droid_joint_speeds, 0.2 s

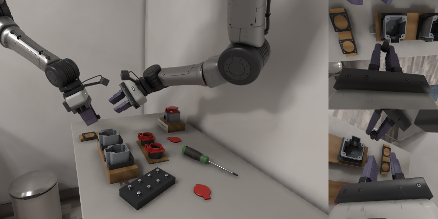R joints 23 13 -73 83 81 -54 -127, 263 116 159, -41 71 -58, 34 70 62, 30. L joints 25 51 -102 116 -3 -43 46, 186 167 122, 22 -37 -90, -83 -56 3, 15. Torso joints 630. Base. Camera -353 -271 372, 91 30 -30, 33 -94 4

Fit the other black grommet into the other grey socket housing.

[0.18, -0.23, 0.13, -0.54, 0.26, -0.14, -0.35, 0.68, 0.00, -0.46, -0.04, -0.07, 0.88, -1.24, 0.06, 0.88, 0.000, 0.000, 0.000, 0.00]
